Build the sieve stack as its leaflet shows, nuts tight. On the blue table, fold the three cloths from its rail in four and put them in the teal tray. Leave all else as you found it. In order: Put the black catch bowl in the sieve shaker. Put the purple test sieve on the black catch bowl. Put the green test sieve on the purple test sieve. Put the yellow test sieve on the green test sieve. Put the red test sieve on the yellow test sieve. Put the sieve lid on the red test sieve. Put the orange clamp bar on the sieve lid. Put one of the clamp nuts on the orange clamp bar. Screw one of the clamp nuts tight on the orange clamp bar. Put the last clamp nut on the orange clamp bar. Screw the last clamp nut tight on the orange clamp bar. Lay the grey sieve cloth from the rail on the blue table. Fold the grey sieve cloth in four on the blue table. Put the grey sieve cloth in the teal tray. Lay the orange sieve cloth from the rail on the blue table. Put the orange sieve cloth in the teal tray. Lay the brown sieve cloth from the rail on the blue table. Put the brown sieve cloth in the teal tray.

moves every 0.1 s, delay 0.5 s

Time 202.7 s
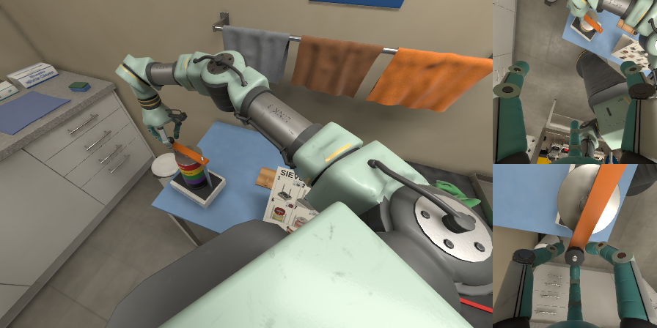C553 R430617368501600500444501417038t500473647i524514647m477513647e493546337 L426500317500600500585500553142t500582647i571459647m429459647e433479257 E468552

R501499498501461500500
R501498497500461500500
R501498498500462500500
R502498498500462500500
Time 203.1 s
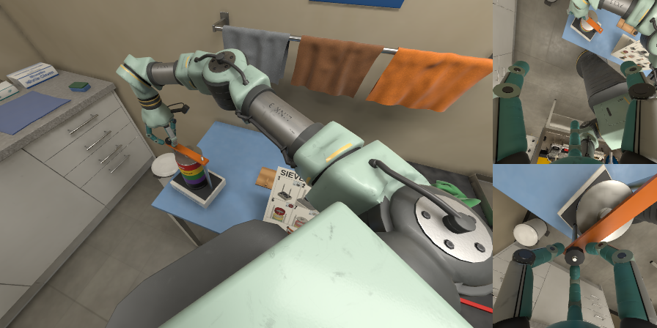C553 R430617368500600500487500401038t500473647i524514647m477513647e494546338 L426500317500600500585500553142t500582647i571459647m429459647e433479257 E468552

R502499498500461500500
R502499498500461500500
R502499498500461500500
R501498498500462500500
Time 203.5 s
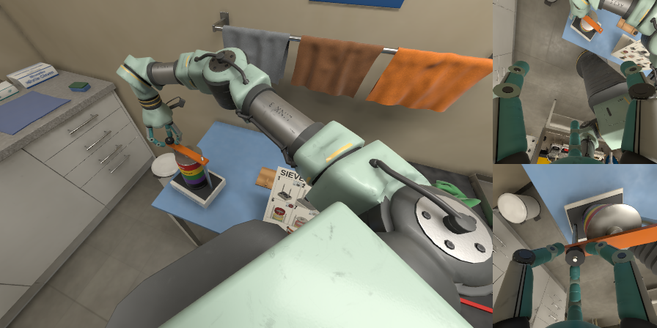C553 R430617368500600501533501406038t500473647i524514647m477513647e494545338 L426500317500600500585500553142t500582647i571459647m429459647e433479257 E468552

R502498498500469500500
R502499498500481500500
R502499498
hold
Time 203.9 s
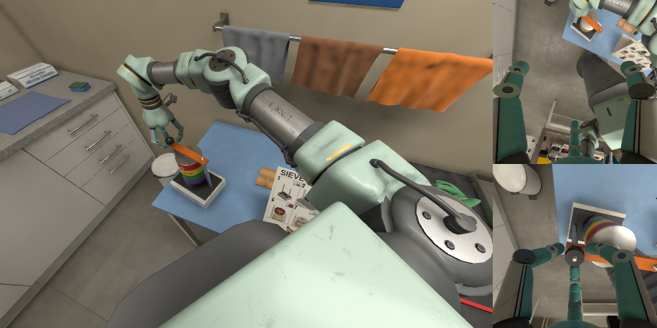C553 R430617368500600501572501430038t500473647i524514647m477513647e494545338 L426500317500600500585500553142t500582647i571459647m429459647e433479257 E468552

hold
hold
hold
hold
